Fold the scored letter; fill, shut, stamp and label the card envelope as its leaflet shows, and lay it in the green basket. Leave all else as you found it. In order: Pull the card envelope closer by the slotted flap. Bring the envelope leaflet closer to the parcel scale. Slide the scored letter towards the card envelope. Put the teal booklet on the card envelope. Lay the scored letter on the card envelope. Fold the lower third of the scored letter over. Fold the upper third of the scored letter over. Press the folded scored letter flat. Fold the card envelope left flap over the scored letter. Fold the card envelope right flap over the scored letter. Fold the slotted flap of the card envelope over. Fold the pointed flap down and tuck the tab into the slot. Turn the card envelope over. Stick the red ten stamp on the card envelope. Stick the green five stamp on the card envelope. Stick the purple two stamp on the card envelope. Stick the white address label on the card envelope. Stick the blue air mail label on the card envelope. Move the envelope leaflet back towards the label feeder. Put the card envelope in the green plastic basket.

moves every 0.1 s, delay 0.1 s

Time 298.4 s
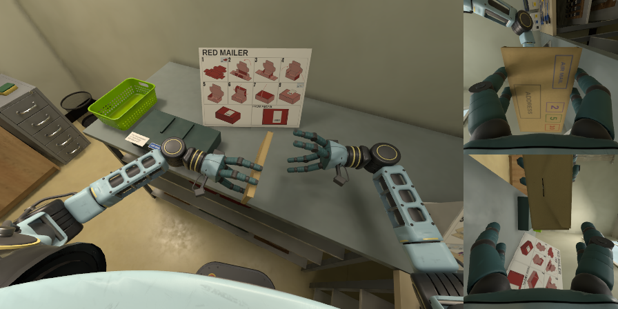C554 R549610333403516518483401498112t519431630i519569630m481569630r481431630e597603246 L511612309592518465490597524096t518556632i519444632m481444633r481556632e404600277 E510554

R540502525501500487500 L498505509515513509500
R528501517 L498506509515514509500
R514500508 L499505509515514508500
R504500501500500498500 L498505509515513508500
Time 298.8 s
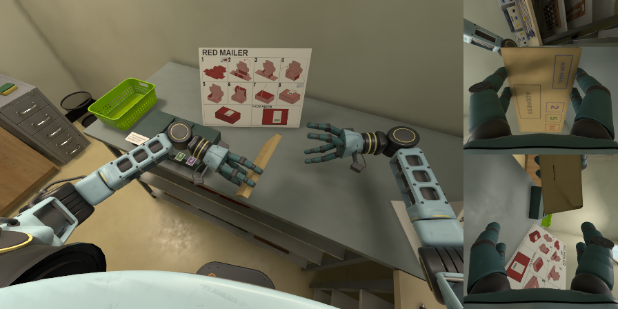C554 R560611339405527517473404497112t519431630i519569630m481569629r481431630e599597254 L510614312582535455486589543096t518556632i519444632m481444633r481556632e408597285 E510554

L499505508515513509500
L498506509516513509500
L499505509516513509500
L498505509515513509500
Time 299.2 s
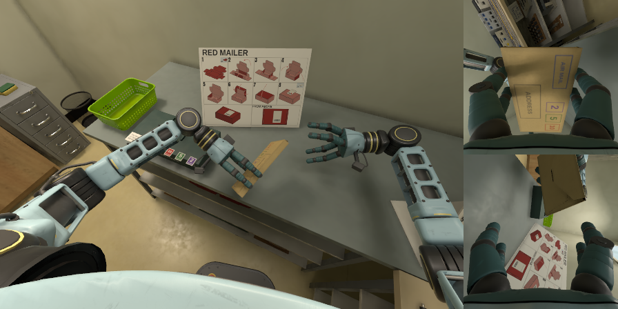C554 R560611340405528517472404497112t519431630i519569630m481569629r481431630e600597254 L510617316570551451486578561096t518556632i519444632m481444633r481556632e413594293 E510554

L499505508515513508500
R499499499 L498505508515513508500
L498506508516514508500
L498506508516513509500
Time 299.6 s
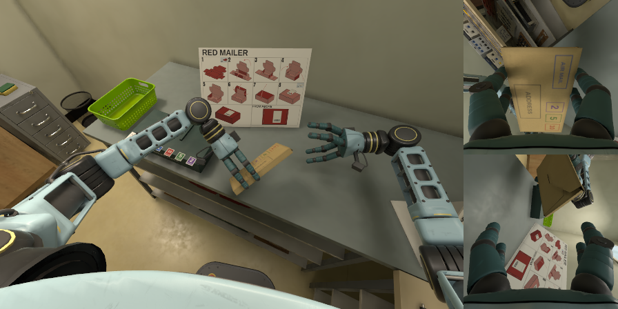C554 R560611340405528517472404497112t519431630i519569630m481569629r481431630e600597254 L509619319556567451490564576096t518556632i519444632m481444633r481556632e418590298 E510554

L499505508516513509500
L499505508515513509500
L499505508515513508500
L499506508515513508500
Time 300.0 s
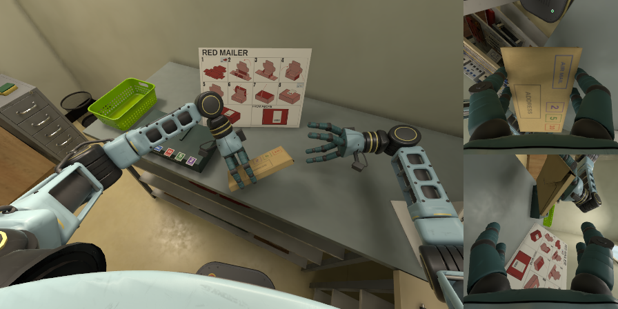C554 R560611340405527517472404497112t519431630i519569630m481569629r481431630e599597254 L508622322541580457497548588096t518556632i519444632m481444633r481556632e423586303 E510554

L498506508515513508500
L498506508515513509500
L498506508516513509500
L499506507516514508500
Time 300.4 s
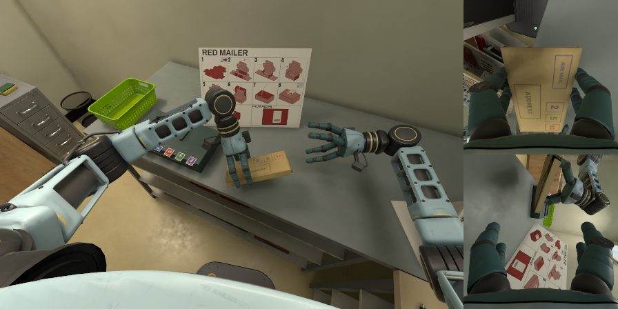C554 R560611340405527517472404497112t519431630i519569630m481569629r481431630e599597254 L508624326526591467508532594096t518556632i519444632m481444633r481556632e427583306 E510554

L498506507515514508500
L498505507515513508500
L498506507515513508500
L498507507516513508500
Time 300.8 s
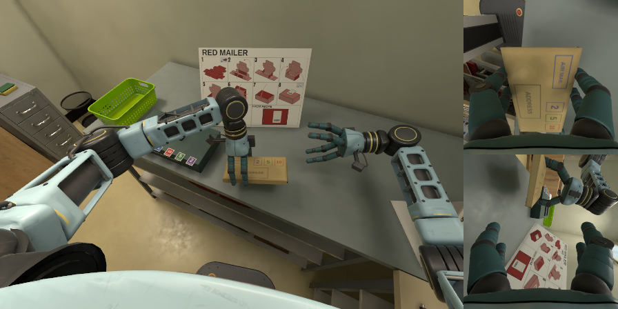C554 R560611340405527517472404497112t519431630i519569630m481569629r481431630e599597254 L507627329512598482521516596096t518556632i519444632m481444633r481556632e430580308 E510554

L498509507515513508500
L498518506513512508500
L498528505511509506500
L499533502507506504500
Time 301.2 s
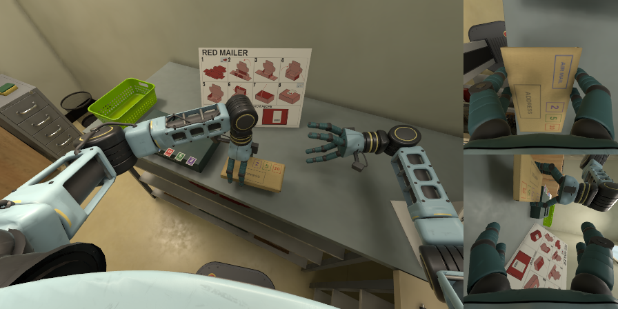C554 R560611340405527517472404497112t519431630i519569630m481569629r481431630e599597254 L506633332501600497535503594096t518556632i519444632m481444633r481556632e433580309 E510554

L499532500
L499527499
L499520499e501503498
L499512499
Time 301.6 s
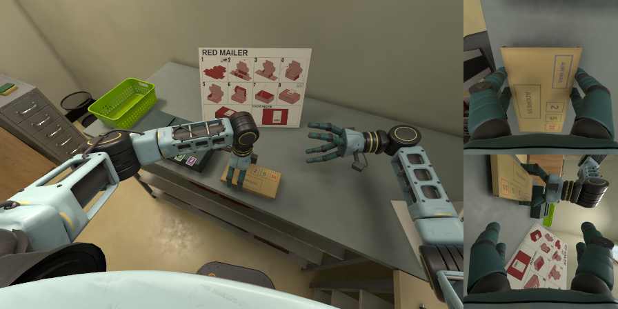C554 R560611340405527517472404497112t519431630i519569630m481569629r481431630e599597254 L506643332499600499537501593096t518556632i519444632m481444633r481556632e434583307 E510554

hold
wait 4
R498499499
L498499500
hold
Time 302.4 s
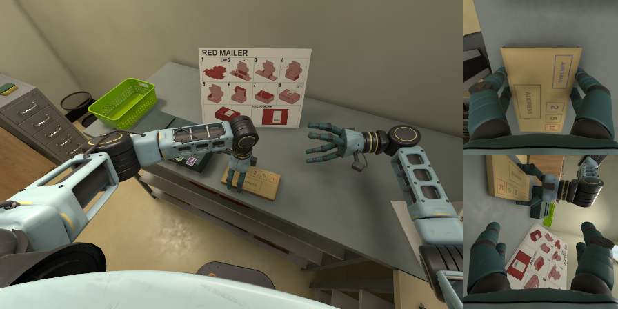C554 R560611340405527517472404497112t519431630i519569630m481569629r481431630e599597254 L506645332500600500537501593096t518556632i519444632m481444633r481556632e434583307 E510554

R498499499
hold
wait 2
Rt499505502i500496502m500497501r500504502 Lt500497501i500506501m500504501r500495501
Rt499509503i500490503m500492503r500510503 L499498499t500499500i500499500m500501500r500501500
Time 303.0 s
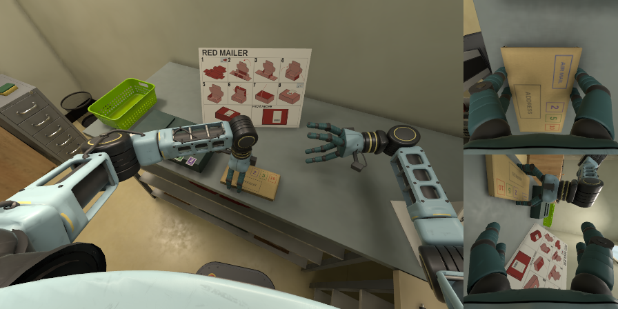C554 R559611340405527517472404497112t519431630i519569630m481569629r481431630e599597254 L506645332500600500537501593096t518556632i519444632m481444633r481556632e434583307 E510554

Rt500504501i500497501m500498501r500503501 L499499499t500502500i500498500m500498500r500502500
Rt500498500i500501500r500499500 L499497499t500504500i500496500m500496500r500504500
Rt500496499m500502500 L499488499t500507500i500494500m500495500r500506500
L500475499t500507499i500494499m500494499r500506499
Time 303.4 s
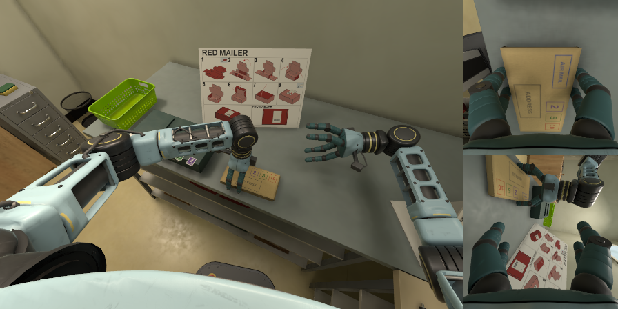C554 R559611340405527517472404497112t519435632i519565631m481565631r481435631e599597254 L506644332500600500537501593103t518560632i519440632m481441633r481560632e433582308 E510554

L500463499i500495499m500495499r500505499
L499458499
L499469499
L499484499500500500500
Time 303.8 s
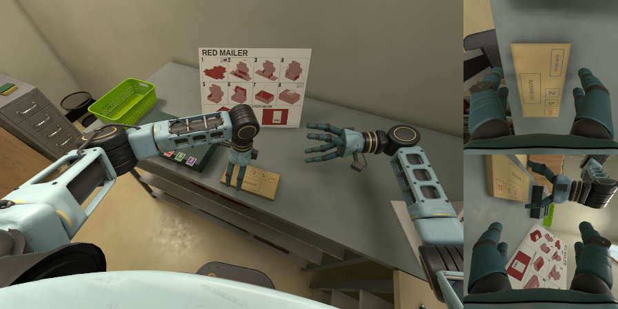C554 R559611340405527517472404497112t518434631i519566631m481566631r481434631e599597254 L506632332500600500537500593112t518565631i519435631m481435632r481565631e433578310 E510554

hold
hold
Lm500499500
B499500500
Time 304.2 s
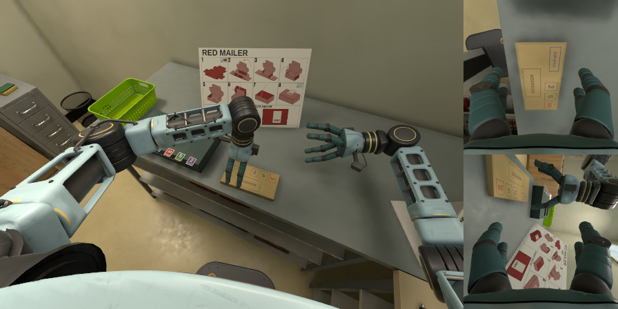C554 R559611340405527517472404497112t518434631i519566631m481566631r481434631e599597254 L506630332500600500537500593112t518565631i519434631m481434632r481566631e433578310 E510554

B491497499
B478493498
B468490498
B469490498
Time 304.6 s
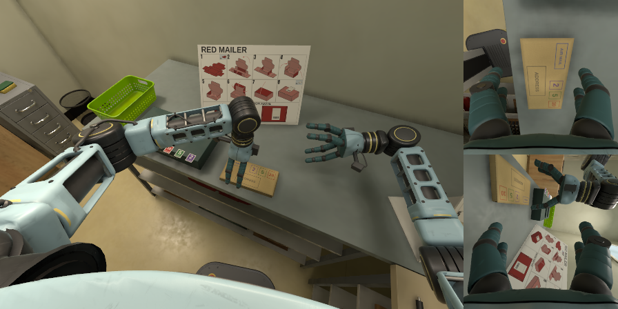C555 R559611339405528517472404497112t518434631i519566631m481566631r481434631e600597252 L506630331500600500537500593112t518565631i519434631m481434632r481566631e432577308 E510554

B480494499
hold
hold
hold
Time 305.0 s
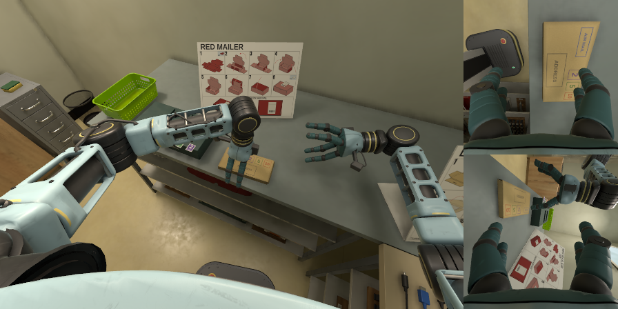C554 R559611340405527517472404497112t518434631i519566631m481566631r481434631e599597255 L506630333500600500537500593112t518565631i519434631m481434632r481566631e433578310 E510554

hold
hold
hold
hold
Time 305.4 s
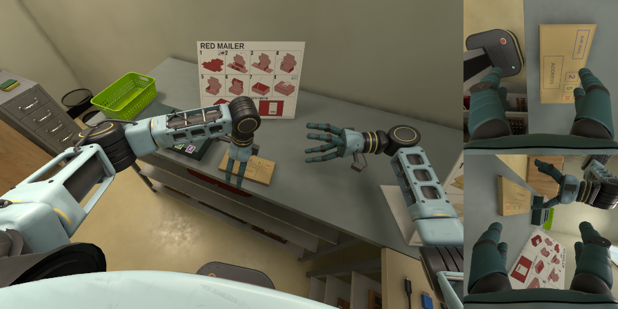C554 R559611340405527518472404497112t518434631i519566631m481566631r481434631e599597254 L506630332500600500537500593112t518565631i519434631m481434632r481566631e432578310 E510554

hold
hold
L499499499
hold
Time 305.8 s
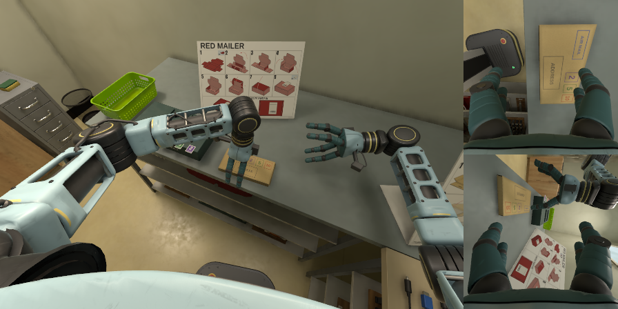C555 R559611340405527517472404497112t518434631i519566631m481566631r481434631e599597254 L506630332500600500537500593112t518565631i519434631m481434632r481566631e433578310 E510554

hold
hold
L501500498499498498500
L506499495498494494500
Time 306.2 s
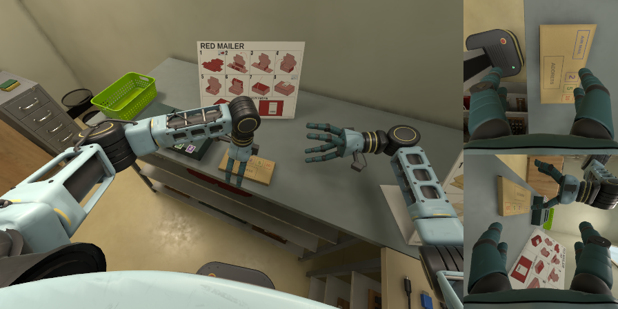C554 R559611340405527517472404497112t518434631i519566631m481566631r481434631e599597254 L506630332500600500536500593112t518565631i519434631m481434632r481566631e433578310 E510554

L511497492496487489500e495515492
L516495490493480483500e492523487
L518492490490472478500e489530481
L517488494487463474500e485535475
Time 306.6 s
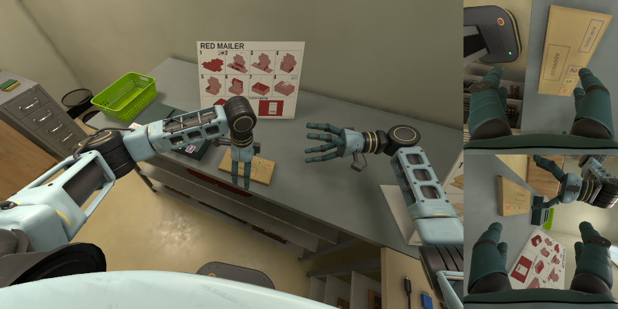C554 R559611340405527517472404497112t518434631i519566631m481566631r481434631e599597254 L512628329519598494516503599112t518565631i519434631m481434632r481566631e430584306 E510554

L510484501483455471500e481538468
L499480511480448469500e476540461
L484479521476442469500e473539453
L465479530474437469500e470536446
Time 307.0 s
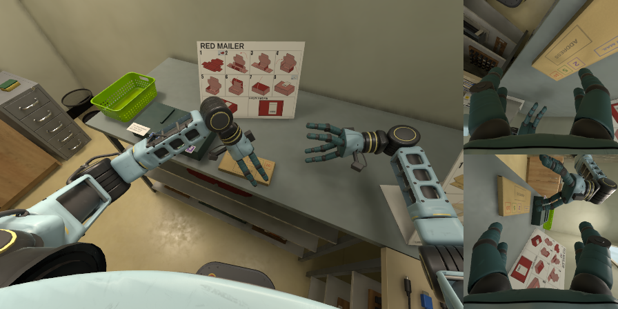C554 R559611340405527517472404497112t518434631i519566631m481566631r481434631e599597254 L514621332555583496463529588112t518565631i519434631m481434632r481566631e422598293 E510554

L445482537473434470500e468530439
L424485540474432471500e466524435
L407488537476433473500e465515433
L395488531479436475500
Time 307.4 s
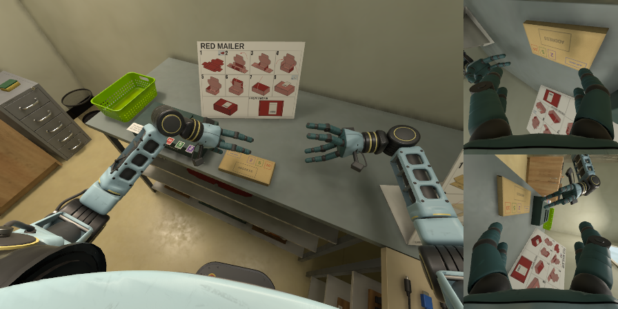C554 R559611340405527517472404497112t518434631i519566631m481566631r481434631e599597254 L492615346573563527432569526112t518565631i519434631m481434632r481566631e411607271 E510554

L390487522483440478500e468498435
L392483513487446480500e470491440
L400480505492452483500e473486446
L412476499496460486500e476482453
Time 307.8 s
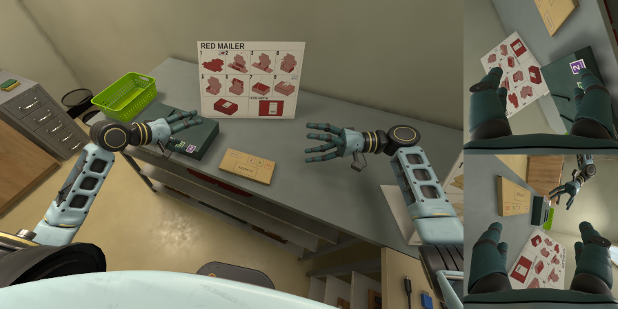C554 R559611340405527517472404497112t518434631i519566631m481566631r481434631e600597254 L454610353558553562454584471112t518565631i519434631m481434632r481566631e400605250 E510554

L427475495499467489500e480481461
L443475494500474491500e484482469
L459479494501481494500e488485477
L473484495501487496500e492489485
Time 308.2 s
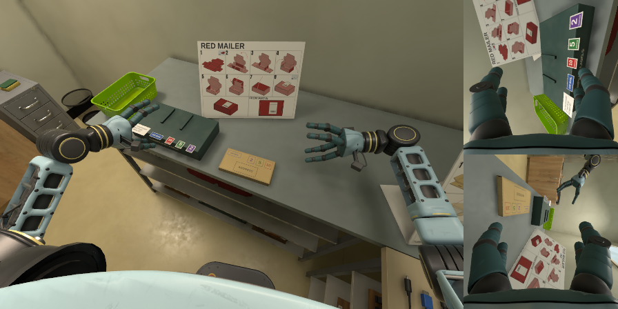C554 R559611340405527517472404497112t518434631i519566631m481566631r481434631e600597255 L432601352540548578477588458112t518565631i519434631m481434632r481566631e394598238 E510554

L486491497e496494492
Le498497498
hold
hold
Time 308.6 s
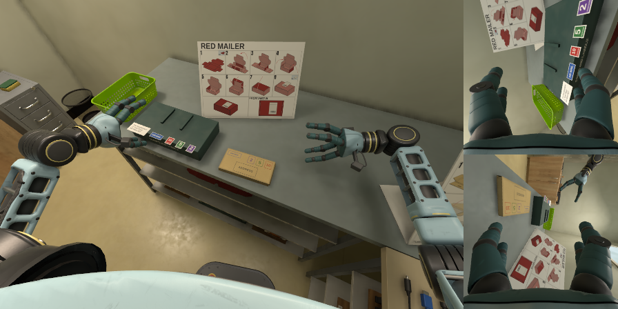C554 R559611340405528517472404497112t518434631i519566631m481566631r481434631e600597255 L428599351536547580481588457112t518565631i519434631m481434632r481566631e392597236 E510554

hold
hold
L500499498
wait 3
R492504501 L502509499t500495500i500506500m500506500r500494500
R485509502 L504518500t500488500i500512500m500512500r500488500
R479513503500499500500 L505525500t500489500i500512500r500489500
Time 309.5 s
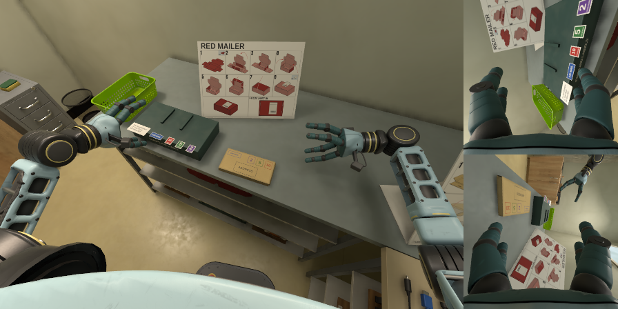C554 R558612340405528517472404497112t518434631i519566631m481566631r481434631e598598255 L428601351536547580481588457108t518562631i519438631m481437632r481562632e393597235 E510554

R479513503 L505526500t500489499i500511499m500510499r500490499
R485509502 L504526500501499500500t500489499i500511499m500510499r500490499
L504526501t500489500i500511500m500510500r500489500
L505526501t500487500i500512500m500511500r500488500
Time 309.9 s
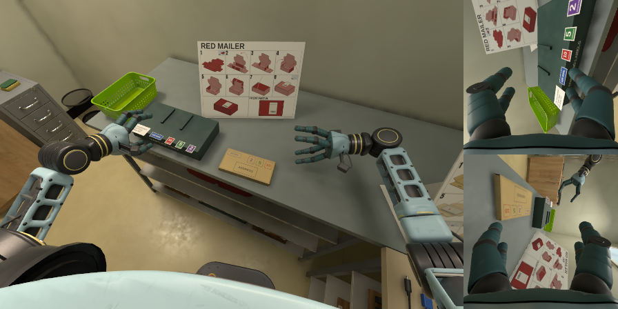C554 R552616342405527517472404497112t518434631i519566631m481566631r481434631e596599256 L430610352536547581481588457078t518546631i519452631m481451631r481549631e396599233 E510554

L505526501t500487500i500513500m500511500r500488500
L504525502t500488500i500512500m500511500r500488500
L503525504t500488500i500512500m500511500r500488500
L503526505t500488500i500512500m500512500r500488500
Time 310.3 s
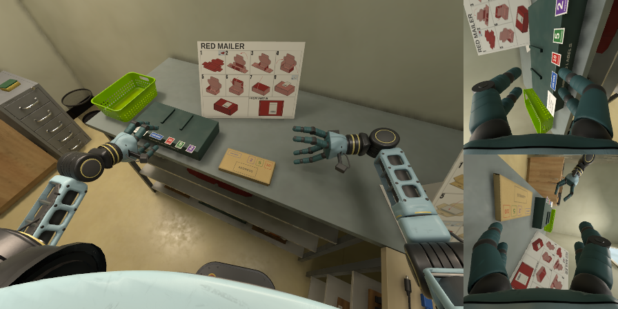C554 R552616342405528517472404497112t518434631i519566631m481566631r481434631e596599256 L431619353536546581481589458049t518531631i519466631m481463631r481535631e398601233 E510554

L503524505t500490500i500512500m500512500r500488500
L503516503t500495500i500505500m500513500r500489500
L501508501t500497500i500505500m500506500r500494500
Li500504500m500506500r500496500
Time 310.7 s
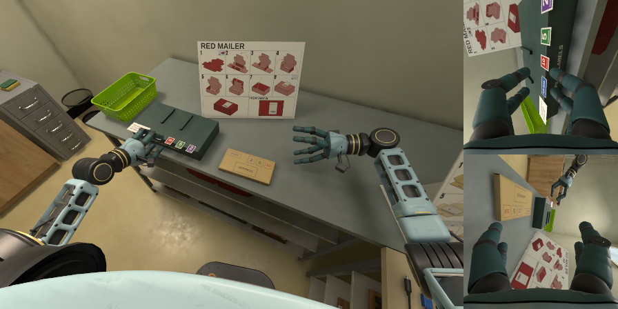C554 R552616342405528517472404497112t518434631i519566631m481566631r481434631e596599256 L433627355536546581481589458027t518520631i519477631m481477632r481522631e399602235 E510554

Lt500496499i500506498m500505498r500495498
L500499499t501500500i500502500m500502500r500499500
Lt500501500
hold
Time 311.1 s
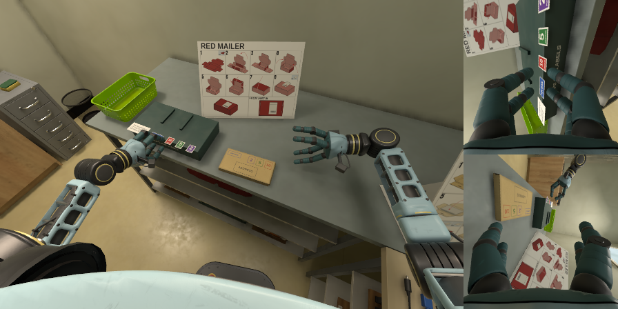C554 R552616342405528517472404497112t518434631i519566631m481566631r481434631e596599256 L432627355536547581481588457022t518519631i519481631m481480631r481519631e399602235 E510554

hold
R501499499 L500498499
hold
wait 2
L503507507
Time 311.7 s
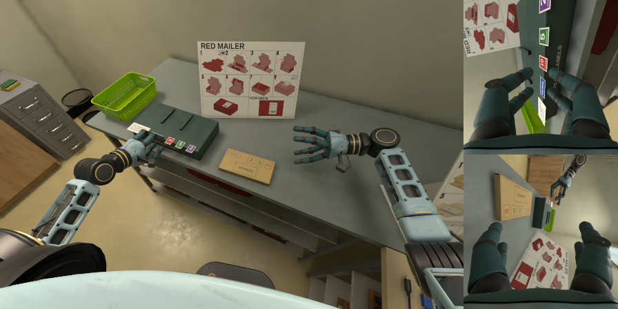C554 R552616342405528517472404497112t518434631i519566631m481566631r481434631e596599256 L432627355536547581481588457022t518519631i519481631m481480631r481519631e399602235 E510554

L506515513
R500500499 L507516516
L506513513
hold
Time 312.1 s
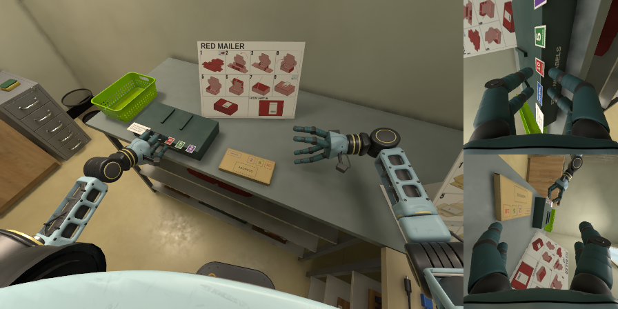C554 R552616342405528517472404497112t518434631i519566631m481566631r481434631e596599256 L434632360536546581481589458022t518519631i519481631m481480631r481519631e400605240 E510554

L502502502
hold
hold
hold
Lt500497501i500503500r500504500
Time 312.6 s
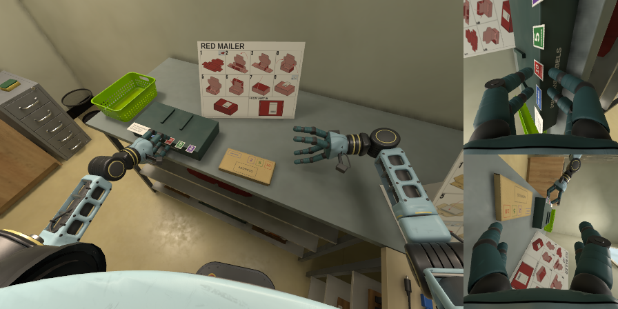C554 R552616342405528517472404497112t518434631i519566631m481566631r481434631e596599256 L435633361536547581481588457022t518519631i519481631m481480631r481519631e401605241 E510554

hold
Lt500497501i500503500r500504500
Lt500495500i500503500r500504501
Lt500495500i500503500r500505501
Lt500494499i500504499r500504500
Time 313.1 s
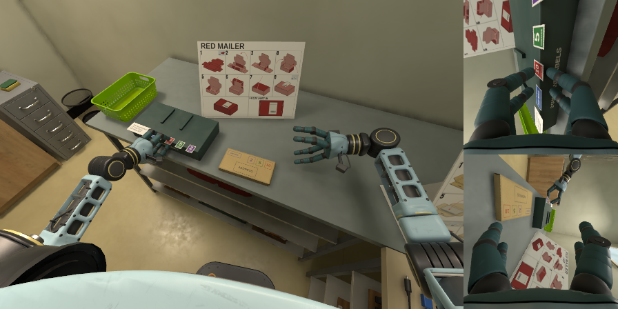C554 R552616342405528517472404497112t518434631i519566631m481566631r481434631e596599256 L435633361536547581481588458013t518514632i519485631m481480631r481524632e401605241 E510554

Lt500494499r500503500
Li500504500r500503500
Li500503500r500504500
Lt500498500i500503500
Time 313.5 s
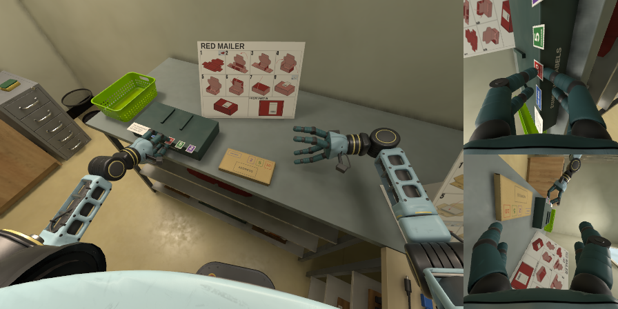C554 R552616342405528517472404497112t518434631i519566631m481566631r481434631e596599256 L435633361536547581481588457003t518508631i519489631m481480631r481528632e401605241 E510554

Lt500499500i500504499r500503500
Li500504499r500503500
Li500505498r500503499
L500499499t501499499i500505498r500503500
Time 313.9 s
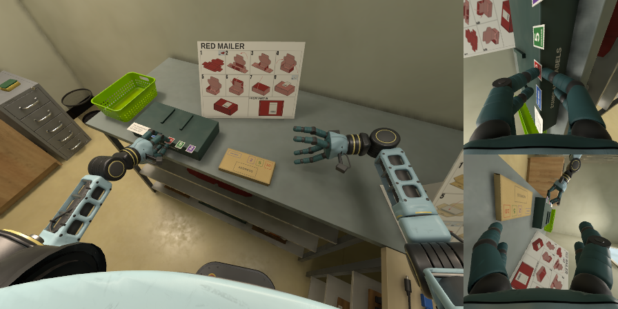C554 R552616342405528517472404497112t518434631i519566631m481566631r481434631e596599256 L435633361536547581481588458000t518507631i519491630m481480631r481532632e401605241 E510554

L500496499i500505498r500504500
L500491499i500505498r500504500
L500484499t500499499i500505498
L498479496i500505498
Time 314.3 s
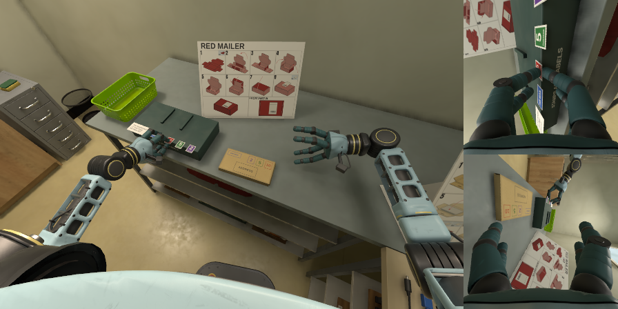C554 R552616342405528517472404497112t518434631i519566631m481566631r481434631e596599256 L435631361536547581481588457000t519507631i519493630m481480631r481536632e401605241 E510554

L495476489t500498499i500505498
L492477482
L494484484
L497492490
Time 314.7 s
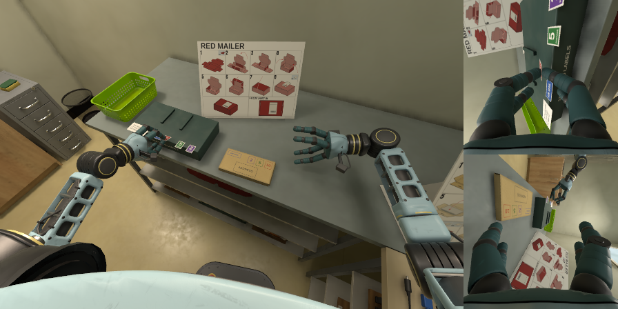C554 R552616341405528517472404497112t518434631i519566631m481566631r481434631e596599256 L433623357536547581481588457000t519508630i519494629m481480631r481537631e398602236 E510554

hold
hold
hold
hold
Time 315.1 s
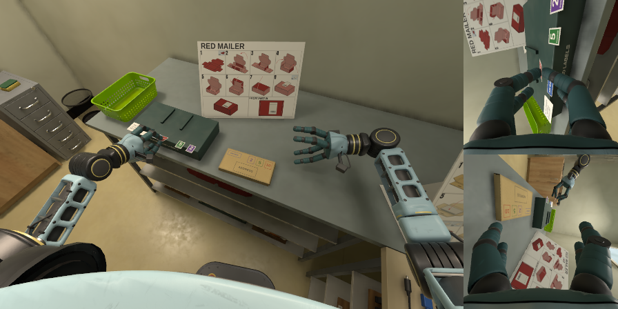C554 R552616342405528517472404497112t518434631i519566631m481566631r481434631e596599256 L433622355536547581481588457000t519508630i519494629m481480631r481537631e398602236 E510554

hold
L500500499
hold
L500500499
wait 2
L521499496498500500500t500502501i500496502m500506500r500488500
R500500499 L543499493496500501500
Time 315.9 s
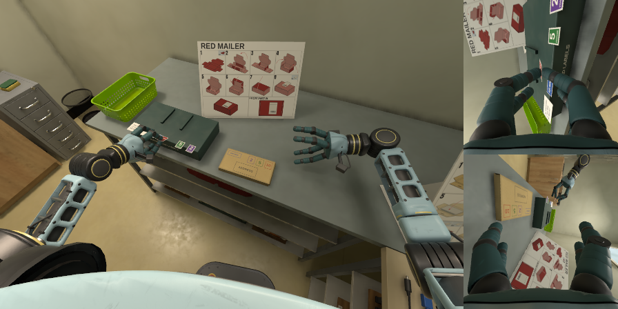C554 R552616342405528517472404497112t518434631i519566631m481566631r481434631e596599256 L433622355536547581481588457000t519508630i519494629m481481632r481536631e399603236 E510554

L559498491495499502500r500488499e536527509
L563497490495499502500r500487499e541527511
L564496490495499502500t500504500i500496500r500493500e543525513
L563496490495499502500t500505500i500495500r500491500e543521515
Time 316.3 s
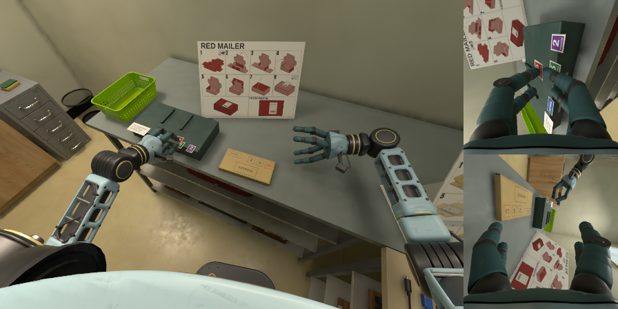C554 R552616342405528517472404497112t518434631i519566631m481566631r481434631e596599256 L452622353534552578480585452003t519510631i519490631m481486631r481521631e412612239 E510554

L563497491495499502500i500496500e544518516
L562498491495499502500e545515516
L563500490495500502500
L562503490495500502500
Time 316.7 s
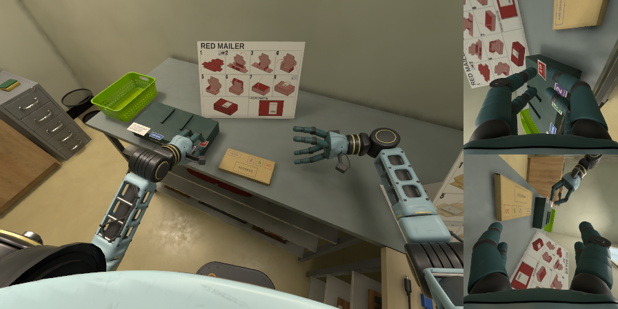C554 R552617342405528517472404497112t518434631i519566631m481566631r481434631e596599256 L474622350531558575478582446012t519514631i519486631m481486631r481515631e428618244 E510554

L562505490495500502500
L562507490495499502500
L562508490495499502500
L562508490495499502500
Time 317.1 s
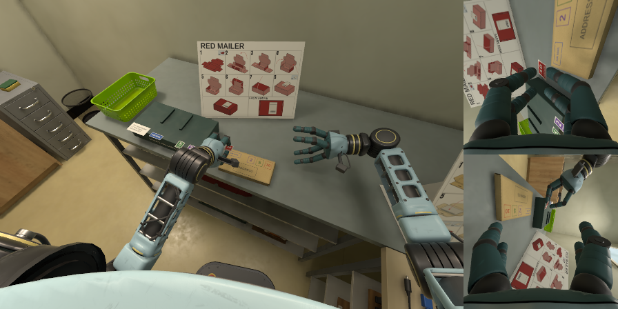C554 R552617342405528517472404497112t518434631i519566631m481566631r481434631e596599256 L496624346528563572477577441012t519514631i519486631m481486631r481514631e444619248 E510554

L562508490495500502500
L561510490495500501500e531494521
L554517491495500501500e516494529
L544524493496500501500e507495529
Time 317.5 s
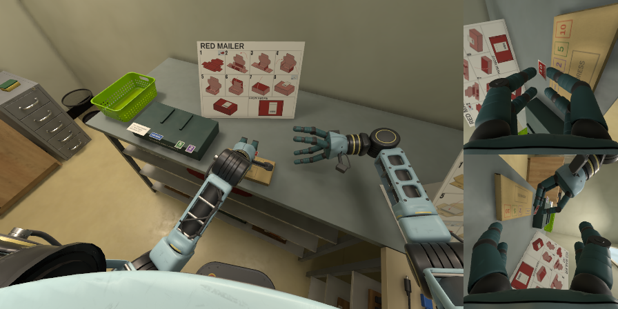C554 R552617342405527517472404497112t518434631i519566631m481566631r481434631e595599256 L518628343526568568475573436012t519514631i519486631m481486631r481514631e455617254 E510554

L526520496e502496520
L511511497e500498510
L502503498499500499500
hold
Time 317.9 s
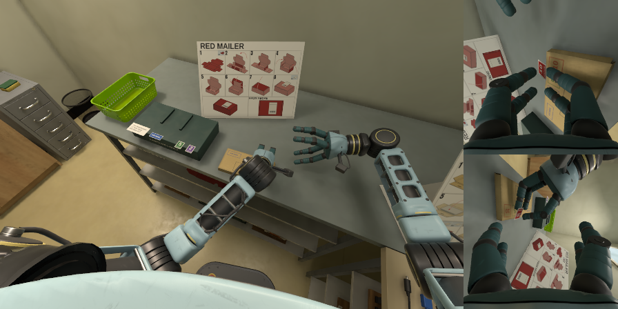C554 R552617341405527517472404497112t518434631i519566631m481566631r481434631e595599256 L528634342525570567475571435012t519514631i519486631m481486631r481514631e456616259 E510554

hold
hold
hold
R498499499 L498500500
L497500500
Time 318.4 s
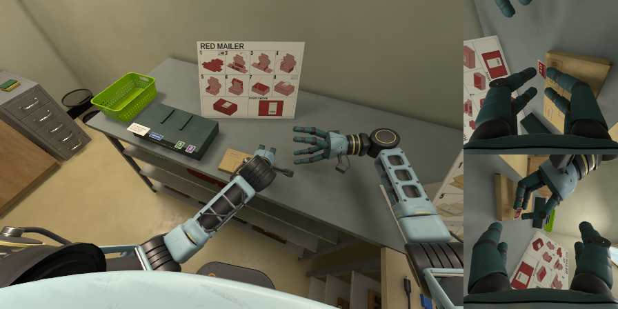C554 R552617341405527517472404497112t518434631i519566631m481566631r481434631e595599256 L528634342525571566475571434012t519514631i519486631m481486631r481514631e456616259 E510554

R498499499
L498500500
hold
hold
hold
